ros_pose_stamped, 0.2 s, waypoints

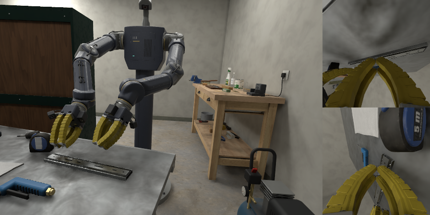R 911 -70 50, 82 8 -56, -57 7 -82, 0. L 878 62 49, 58 -29 -76, 45 89 0, 0. Camera 1414 346 321, -97 -14 -21, -15 99 5
right_pose: {position: {x: 0.9108, y: -0.0705, z: 0.0501}, orientation: {x: -0.616, y: 0.635, z: -0.289, w: 0.367}}
right_gripper: {position: 0.0000}
left_pose: {position: {x: 0.8776, y: 0.0616, z: 0.0493}, orientation: {x: 0.216, y: 0.914, z: -0.080, w: 0.334}}
left_gripper: {position: 0.0000}

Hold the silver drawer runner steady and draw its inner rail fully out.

right_pose: {position: {x: 0.9114, y: -0.0696, z: 0.0291}, orientation: {x: -0.616, y: 0.636, z: -0.285, w: 0.366}}
left_pose: {position: {x: 0.8777, y: 0.0619, z: 0.0492}, orientation: {x: 0.216, y: 0.914, z: -0.080, w: 0.334}}
left_gripper: {position: 0.0001}
